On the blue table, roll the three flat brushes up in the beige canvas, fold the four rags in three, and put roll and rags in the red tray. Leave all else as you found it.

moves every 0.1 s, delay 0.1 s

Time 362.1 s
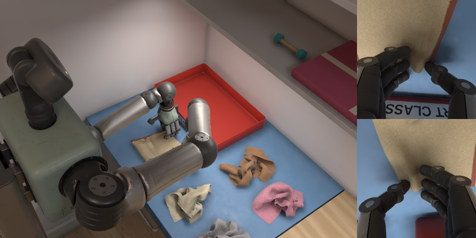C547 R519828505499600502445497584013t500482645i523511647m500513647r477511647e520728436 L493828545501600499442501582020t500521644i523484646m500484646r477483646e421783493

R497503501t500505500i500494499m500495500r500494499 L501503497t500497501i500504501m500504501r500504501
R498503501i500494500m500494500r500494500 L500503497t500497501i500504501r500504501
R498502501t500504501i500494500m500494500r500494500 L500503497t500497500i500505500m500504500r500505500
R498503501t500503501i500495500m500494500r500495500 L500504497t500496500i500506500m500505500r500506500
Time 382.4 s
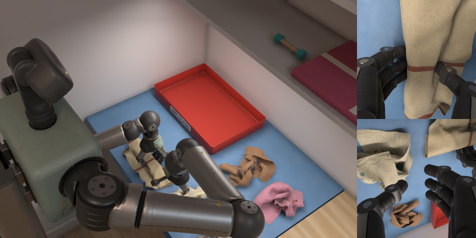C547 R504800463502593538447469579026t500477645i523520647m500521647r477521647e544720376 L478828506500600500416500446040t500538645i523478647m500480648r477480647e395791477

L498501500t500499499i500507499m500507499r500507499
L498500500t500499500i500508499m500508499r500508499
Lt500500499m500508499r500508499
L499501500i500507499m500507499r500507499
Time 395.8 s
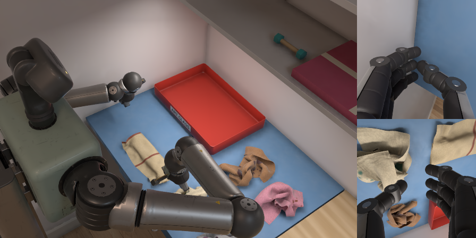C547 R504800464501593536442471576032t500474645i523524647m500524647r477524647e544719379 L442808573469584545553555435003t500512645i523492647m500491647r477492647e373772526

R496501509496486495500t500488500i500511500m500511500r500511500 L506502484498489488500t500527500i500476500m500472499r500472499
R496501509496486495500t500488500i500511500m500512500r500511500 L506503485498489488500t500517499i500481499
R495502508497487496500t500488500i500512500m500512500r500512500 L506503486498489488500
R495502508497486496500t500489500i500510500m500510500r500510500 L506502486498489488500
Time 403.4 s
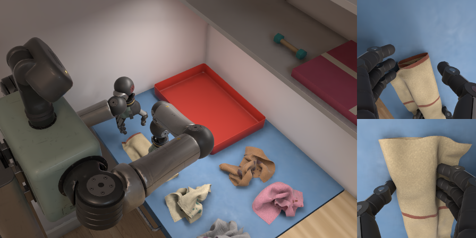C547 R488828499500600500419500442055t500462645i523535647m500535647r477535647e517723440 L457817543508599506596491526065t500542645i523460647m500459647r477460647e380786502

Rt500502500i500499500m500499500r500499500
Rt500506499i500497499m500497499r500497499
Rt500509498i500496499m500495499r500495499
Rt500510498i500495499
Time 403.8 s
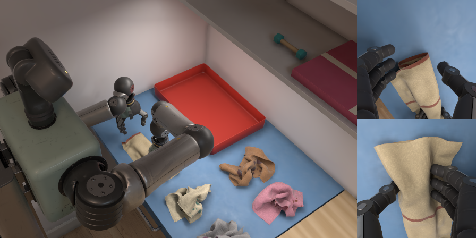C547 R488829499500600500419500442042t500468645i523528646m500529646r477529647e517723440 L457817543508599506596491526065t500542645i523460647m500459647r477460647e381786502

hold
Rt500506499i500496500m500496500r500495500
Rt500506499r500494499
Ri500497500
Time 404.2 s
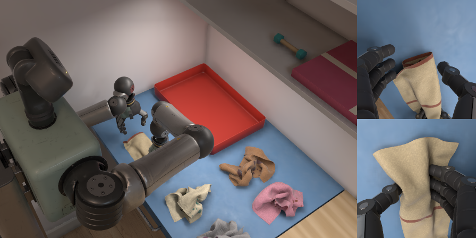C547 R488829499499600500419500442034t500474644i523524646m500525646r477527647e517723440 L457817543508599506596491526065t500542645i523460647m500459647r477460647e381786502

Rt500506499m500496499r500494499
Rt500507499i500498500
Ri500498500
Rm500496499
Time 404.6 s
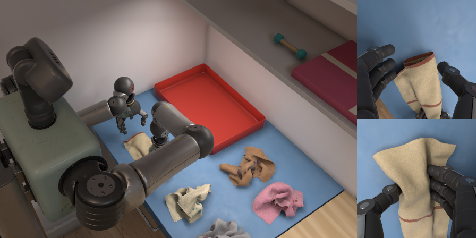C547 R488829499499600500419500442033t500474644i523522646m500525646r477527647e517723440 L457817543508599506596491526065t500542645i523460647m500459647r477460647e381786502

Rm500495499r500493499
R500499499
hold
R499498499t500505499m500497500
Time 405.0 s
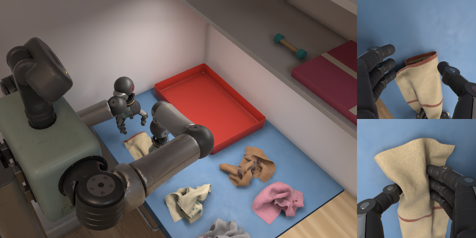C547 R488828499500600500419500442032t500475645i523521646m500524646r477526647e517723440 L457817543508599506596491526065t500542645i523460647m500459647r477460647e381786502

R499496499t500502499i500501500m500498500r500496499
R499494499
R500493499
R500492499
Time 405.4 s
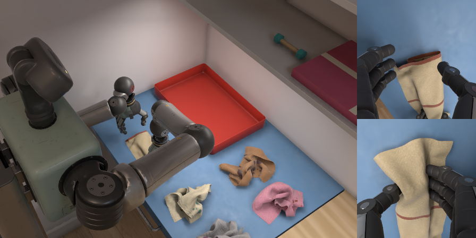C547 R488827499500600500419500442033t500474645i523522646m500524647r477525647e518722440 L457817543508599506596491526065t500542645i523460647m500459647r477460647e380786502

R500493499501500500500
R499493499502499501500
R499493499502500502500
R499493499503500502500t500503500i500499500r500497500
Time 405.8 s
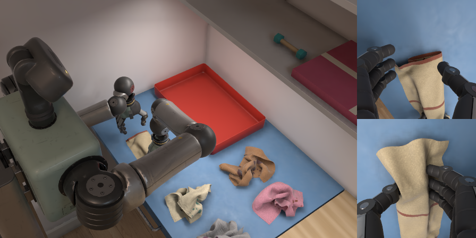C547 R488824499499600502419500441031t500475644i523522646m500523646r477524646e519720439 L457817543508599506596491526065t500542645i523460647m500459647r477460647e380786502

R499494499503500502500t500499501i500502501m500502500r500501501
R500493500503500501500
R500494500502500501500
Rr500501500
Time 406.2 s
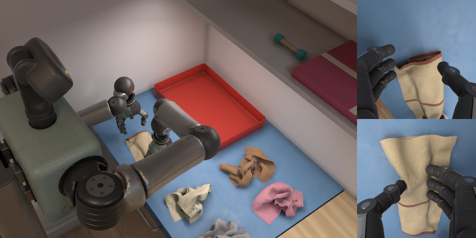C547 R488822499496600506419501441032t500475645i523523647m500524646r477524647e522719436 L457817543508599506596491526065t500542645i523460647m500459647r477460647e380786502

hold
R500498498
R502492495498502499500
R504485493497504498500
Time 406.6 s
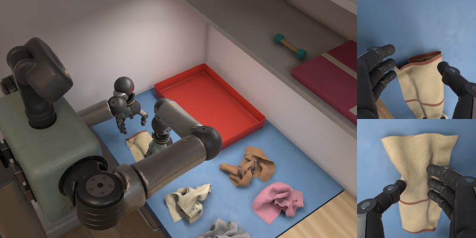C547 R488820499497600505418500442032t500474645i523524647m500525646r477524647e522718436 L457817543508599506596491526065t500542645i523460647m500459647r477460647e380786502

R505482492496504497500
R505484491496504497500
R503490494
R501496497499501500500
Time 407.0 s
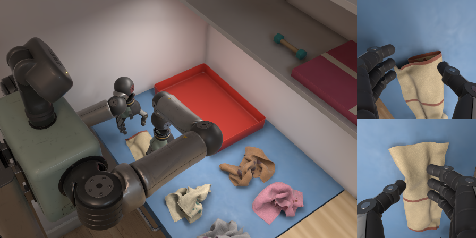C547 R490814496500600501415501447032t500474645i523524647m500525646r477524647e523714436 L457817543508599506596491526065t500542645i523460647m500459647r477460647e380786502

hold
hold
Rt500499500i500501500r500501500
Rt500492502i500512502m500507502r500511502
Rt500477505i500534503m500521504r500537502
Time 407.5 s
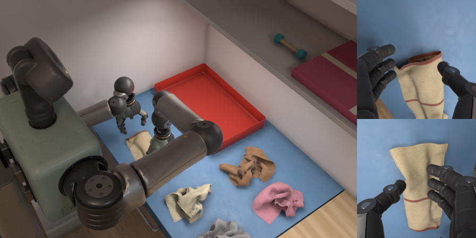C547 R490814496500600500415500447033t500474645i523525647m500525647r477525647e523714437 L457817543508599506596491526065t500542645i523460647m500459647r477460647e380786502

Rt500461503i500562492m500538502r500556495
Rt500461499i500558485m500539498r500557486
Rt500471496m500525497r500542481
Rm500515497
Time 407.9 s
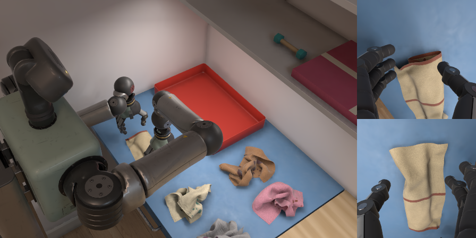C547 R490814496500600500415500447109t500437649i523586641m500564649r477585641e523714437 L457817543508599506596491526065t500542645i523460647m500459647r477460647e380786502

Rt500491497i500511492r500512491
Ri500509493
Rt500498499m500499500
Rt500503499m500494500
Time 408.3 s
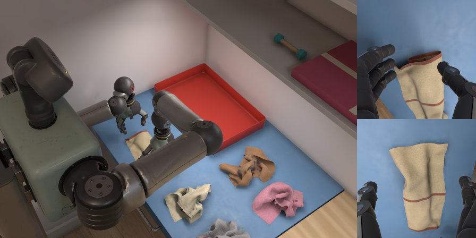C547 R490814496500600500415500447126t500426646i523601631m500574647r477603629e523714437 L457817543508599506596491526065t500542645i523460647m500459647r477460647e380786502

Rt500507499m500491499
Rt500510499m500490499
Rt500510499m500491499
Rt500509500m500490500
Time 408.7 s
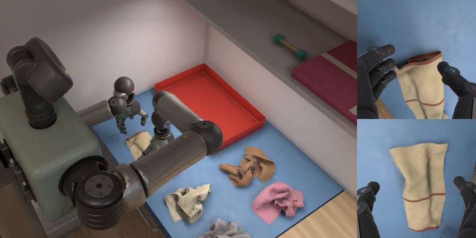C547 R490814496500600500415500447110t500435645i523602629m500563647r477603629e523714437 L457817543508599506596491526065t500542645i523460647m500459647r477460647e380786502

Rt500507500m500490500
Rt500506500m500489500
Rt500506500m500489500
Rt500507500m500489496
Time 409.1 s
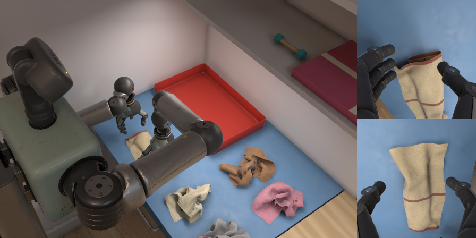C547 R490814496500600500415500447089t500443645i523602629m500550647r477603629e523714437 L457817543508599506596491526065t500542645i523460647m500459647r477460647e380786502

Rt500508500m500489491
Rt500509499m500489487
Rt500509497m500490488
Rt500509494m500496494
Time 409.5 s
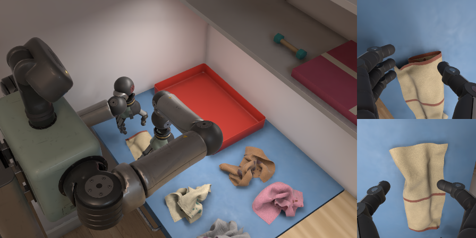C547 R490814496500600500415500447065t500451645i523602629m500535636r477603629e523714437 L457817543508599506596491526065t500542645i523460647m500459647r477460647e380786502

Rt500509491m500497497
Rt500509488
Rt500509489
Rt500504498i500499500m500497499
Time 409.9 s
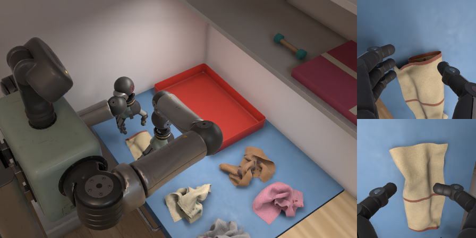C547 R490814496500600500415500447048t500464634i523602629m500531631r477603629e523714437 L457817543508599506596491526065t500542645i523460647m500459647r477460647e380786502

Rt500497502i500501500m500500499
Rt500499499
Rt500502497m500501500
Rt500501500i500499501m500497499r500499501
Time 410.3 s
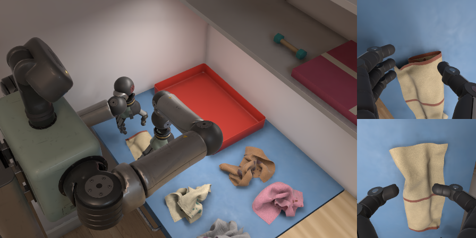C547 R490814496500600500415500447046t500466630i523603629m500530630r477603629e523714437 L457817543508599506596491526065t500542645i523460647m500459647r477460647e380786502

Rt500499500i500500501m500500501r500500499
Rt500500499m500499500
Rt500503498i500498502m500497499r500499500
Rt500502498i500499500m500501500r500502498
Rt500501500m500498500r500503497
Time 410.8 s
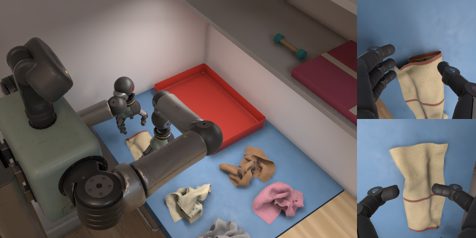C547 R490814496500600500415500447042t500467629i523601631m500528630r477598633e523714437 L457817543508599506596491526065t500542645i523460647m500459647r477460647e380786502

Rt500501500i500503498m500502501
Ri500502498
Ri500503497m500502501r500503497
Rt500496506i500498502m500506506r500499501
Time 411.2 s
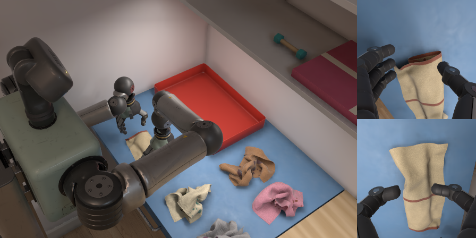C547 R490814496500600500415500447043t500468629i523601631m500529630r477598633e523714437 L457817543508599506596491526065t500542645i523460647m500459647r477460647e380786502

Rt500482515i500489509m500519514r500496504
Rt500467516i500480513m500534515r500487508
Rt500467511i500480513m500536509r500481511
Rt500473502i500487507r500486507
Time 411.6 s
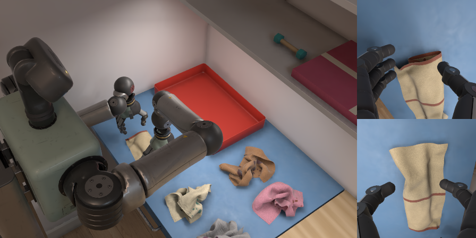C547 R490814496500600500415500447093t500445645i523587641m500557646r477588640e523714437 L457817543508599506596491526065t500542645i523460647m500459647r477460647e380786502

Ri500490504r500489504
Rt500493498m500503499r500494502
Ri500496501m500501500
Rt500501500i500497501m500499500r500497501 Lt500498500i500502500m500502500r500502500
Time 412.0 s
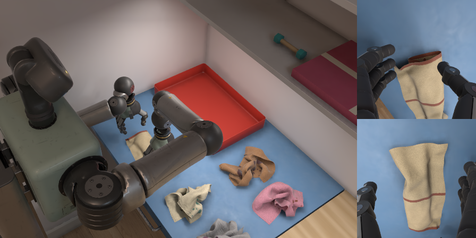C547 R490814496500600500415500447126t500426645i523575646m500573647r477575646e523714437 L457817543508599506596491526065t500542645i523460647m500459647r477460647e380786502

R499499498500504500500t500505500i500494500m500495500r500494500 L500499497500503500500t500495500i500505500m500505500r500505500
R498499496500508500500t500508500i500491500m500491500r500491500 L499499495501507500500t500492500i500508500m500508500r500509500
R497500495500512500500t500510500i500490500m500490500r500490500e501497499 L499498493501510501500t500489500i500510500m500510500r500511500
R497500494500515500500t500509500i500490500m500490500r500490500e500494501 L499498491501513501500t500498500i500501500m500501500r500501500
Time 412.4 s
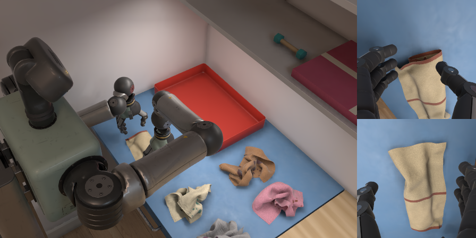C547 R489814495500600500411500454117t500432646i523566647m500566647r477566647e523714436 L457817542508599506598491519055t500537645i523465647m500465647r477466647e380787501

R497499494500517500500t500508500i500490500m500490500r500490500e501498499 L499499491501514501500t500494499i500503499m500503499r500503499
R497499493500517500500t500506499i500489500m500489500r500489500e501503499 L499499491501514500500t500497500i500503500m500503500r500503500
R497500493500517500500t500506499i500489500m500489500r500489500e501505499 L500499491501515500500t500495500i500505500m500505500r500505500
R497500494500517500500t500506499i500489500m500489500r500489500e500499501 L500499492501514501500t500499500i500501500m500501500r500500501
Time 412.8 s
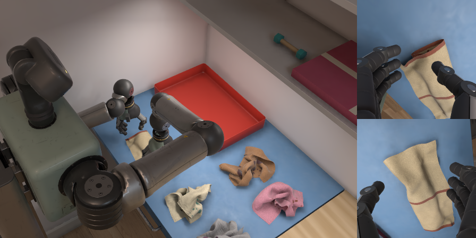C547 R488814493500600500403500475097t500440646i523555647m500555647r477555647e523714436 L457817539508599506600492501046t500532645i523469647m500469646r477470646e379787499

R496500494500517500500t500508500i500489500m500489500r500489500e500495501 L499499491502514501500t500494499i500502500m500502500r500502500
R497500495500517500500t500509500i500489500m500489500r500488500e501498499 L499498492502514501500t500498500
R497500495500517500500t500509500i500489500m500488500r500488500 L499499492501515501500t500497500
R496500495500516500500t500510500i500488500m500488500r500488500 L500499492501514501500t500501500i500501500m500502500
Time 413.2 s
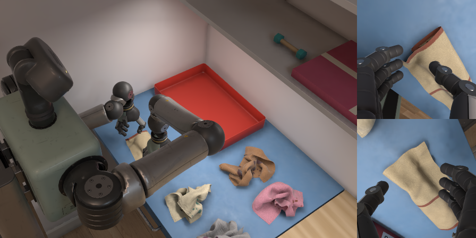C547 R487814491500600500400500504073t500449645i523540647m500540647r477540647e524714435 L456816536508599507597494476039t500528645i523472647m500472647r477473647e378788497

R496500495500517500500t500510500i500488500m500489500r500489500 L500499492501514500500t500501500
R496501494499517500500t500510500i500495500m500495500r500495500e499500501 L499499492501514501500t500501500m500501500
R496501495500517500500t500510500i500496500m500496500r500496500e499495502 L499500493500513501500
R496501496500517500500t500510500e499497502 L499500493500513501500
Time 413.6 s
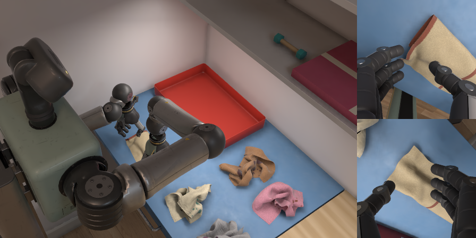C547 R485815490500600500404500529052t500460645i523529647m500529647r477529647e524714435 L456816533508599506590495456038t500529645i523473647m500473647r477473647e377788495

R496502495500517500500t500504500i500499500r500499500 L499501493500513501500
R496501495500516500500t500503499i500497499m500497499r500497499 L500501493501513501500
R497502495500516500500t500502500i500499500m500499500r500499500 L500501493501513501500
R497503495500517500500t500505500 L499502493500513502500
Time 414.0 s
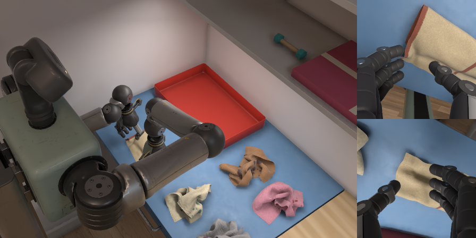C547 R484816488500600500415500552043t500466645i523527647m500526647r477527646e524716434 L456817530508600505579497439038t500529645i523473647m500473647r477473647e377789492

R496503495500517500500t500501500e500501500 L499502494500513502500
R495503496500517500500t500504499i500498499m500498499r500498499e499496502 L499502494501513501500
R496503496500517500500t500502500i500500499m500501500r500501500e498498503 L499502494501513501500
R496503496500516500500t500502500i500499500m500499500r500499500 L499503494500513501500
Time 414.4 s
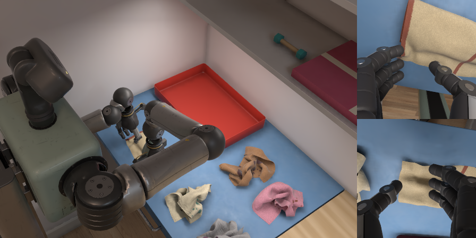C547 R482818486500600500431500573039t500469645i523526646m500526646r477526646e524716435 L456818528506600505566499424038t500529645i523473647m500473647r477473647e376789491

R497503497500513500500t500504499i500498500m500498500r500498500 L500503495500510501500
R498502497500510500500t500501500i500501500m500501500r500501500 L500501496500507501500
R499500498500505500500i500501500 L500500497
L500499498500501500500
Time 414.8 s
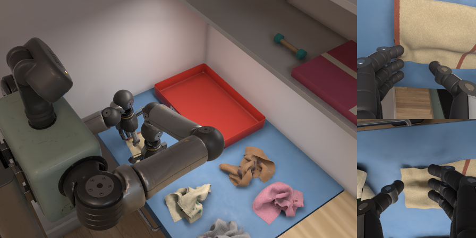C547 R481819486500600500446500584036t500472644i523526646m500526647r477526646e524718434 L456820526505600504554500416038t500529645i523473647m500473647r477473647e377789489

L499499499
hold
hold
hold
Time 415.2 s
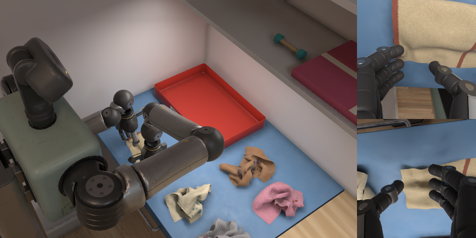C547 R481819486500600500446500584038t500471645i523526646m500527647r477527646e524718434 L456820526505600504554500416038t500529645i523473647m500473647r477473647e377789489

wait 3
R499501499 L500500499
R499503499 L499502499
R499504498 L498504499500500501500
R499505498501500500500 L498504499
R499505499 L499504499500500501500
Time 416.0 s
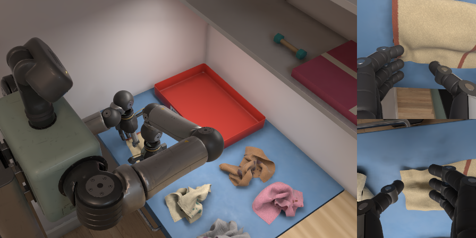C547 R481820486500600500445500584038t500471645i523526646m500527647r477527646e524719434 L456821526505600503554500416038t500529645i523473647m500473647r477473647e376789489

R499505499501500501500 L498504499500500501500
R498505499 L498504499500500501500
R499505498 L498504499500500501500
R499505499501500500500 L498503499499500501500
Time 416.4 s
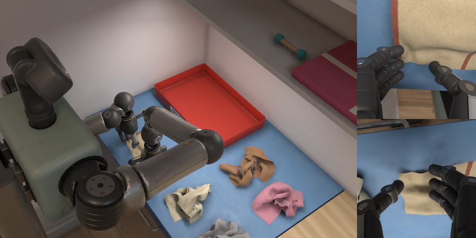C547 R481823486499600501446499584038t500471645i523527646m500527647r477527646e524721434 L455823526503600503554501416038t500529645i523473647m500473647r477473647e376789488

R499505499 L498504499499500502500
R498504499 L499504499
R498504499 L499504499500500501500
R499505499 L498504499500500501500
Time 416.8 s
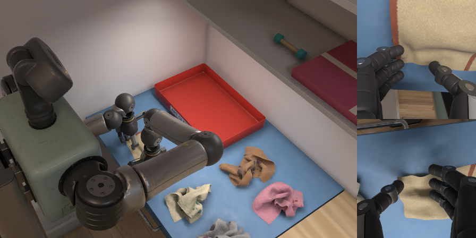C547 R480825486499600501446498584038t500471645i523527646m500527647r477527646e523723434 L454825526501600502554501416038t500529645i523473647m500473647r477473647e377790488

R499505499501500500500 L498504499
R499504499 L498503499500500501500
R499503498 L499502499
hold
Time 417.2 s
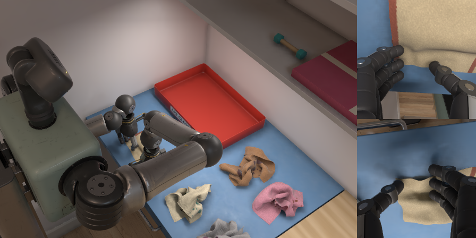C547 R480828486499600502446498584038t500471645i523527646m500527647r477527646e523724434 L454827527499600502554502416038t500529645i523473647m500473647r477473647e377790488

hold
hold
R500500499 L499500499
R500501499 L499501499
R499502499 L500502499
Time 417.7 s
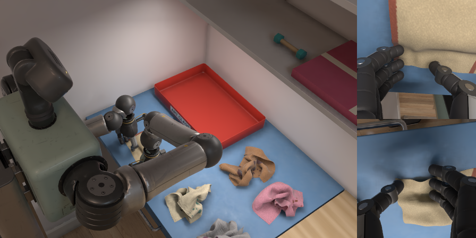C547 R480828486499600502446498584038t500471645i523527646m500527647r477527646e523724434 L454828527499600502554502416038t500529645i523473647m500473647r477473647e376790488

R499502499 L500502499
R500503499 L500503499
hold
hold
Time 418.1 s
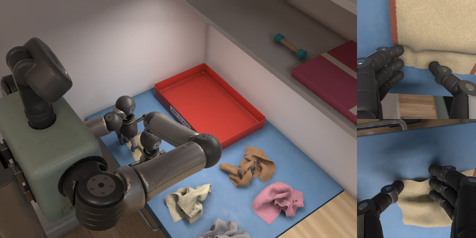C547 R480829486499600502445498584038t500471644i523527646m500527647r477527646e522725434 L454828526500600502554501416037t500528644i523473647m500473647r477473647e377790487

L500503500
Rt500500501 Lt500501501
R500502499501501501500
L499503499
hold
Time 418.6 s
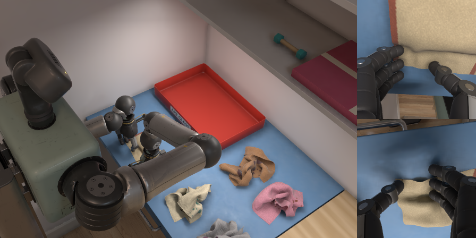C547 R480829486499600502446498584038t500472645i523527646m500527647r477527646e523725434 L454828527500600501554501416037t500528645i523473647m500473647r477473647e377790487

R499503499
Lt500502501
Rm500499500 Lt500501501i500501500r500501500
R499503500t500504500i500497500m500496500r500496500 L500503499t500497501i500504500m500504500r500504500
R499502500i500496500m500495500r500495500 L500503498t500496500i500505500m500505500r500505500
R498502501t500505500i500496500m500495500 L500502498t500495500i500505500m500505500r500505500
Rt500504500i500496500m500495500r500495500 L500503498t500495500i500505500m500505500r500505500
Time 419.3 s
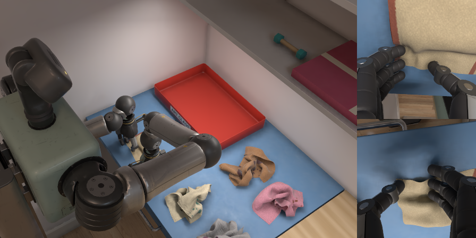C547 R480829486499600502446498584033t500473645i523524646m500524647r477524646e522725434 L454828526500600501554501416033t500526645i523476647m500476647r477476647e377790487

R498502501t500504500i500496500m500495500r500495500 L500503498i500505500m500505500r500505500
R498502501t500504500i500496500m500495500r500495500 L500502498t500496500i500505500m500505500r500505500
R498502502t500504500i500496500m500495500r500495500 L500502498t500496500i500505500m500505500r500505500
Rt500504500i500496500m500495500r500495500 L500503498t500496500i500505500m500505500r500505500
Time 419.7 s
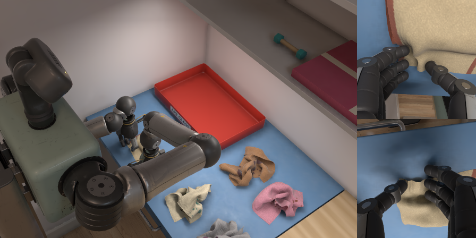C547 R479829486499600502446498584022t500478644i523519646m500518647r477518646e522725434 L455828526500600501554501416022t500521644i523482647m500482646r477482647e377790487

R498503501i500496500m500495500r500495500 L500503498t500496501i500505500m500505500r500505500
R498502501t500503501i500496500m500495500r500495500 L500502498i500505500m500505500r500505500
Rt500503501i500496500m500495500r500495500 L500503498t500496501i500505500m500505500r500505500
R499503501t500503501i500496500m500494500r500495500 L500503498t500496500i500505500m500505500r500506500
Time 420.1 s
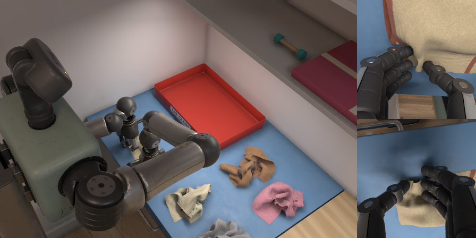C547 R479829487499600502446497584014t500481644i523515646m500513647r477513647e521725435 L455828525500600502554501416012t500518645i523488647m500488646r477488647e377790487

R498503501t500504500i500496500m500494499r500495500 L500503498t500495500i500505500m500505500r500506500
Rt500504500i500496500m500494499r500495500 L500503498t500495500i500505500m500505500r500506500
R499502500t500504501i500496501m500494500r500495500 L500503498t500495500i500505500m500505500r500506500
R499502500t500504501i500496501r500495500 L500503498t500501500i500505500m500505500r500506500
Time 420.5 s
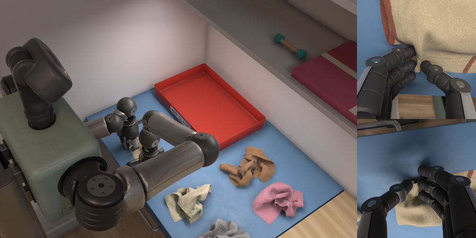C547 R478829488499600503446497584006t500485644i523510646m500509647r477507647e521725435 L455828524500600501554501416003t500514645i523493647m500494647r477495647e377790487

R498503501t500504500i500495500m500499499r500494500 L500503498i500505500m500505500
R498503501t500500499i500494500r500495500 L500503498t500498499i500501499m500501499r500501499
Ri500494500 L500503498t500494499i500501499m500502499r500502499
Rt500501500i500499500m500499500r500499500 Lt500491497i500502498m500503498r500503498
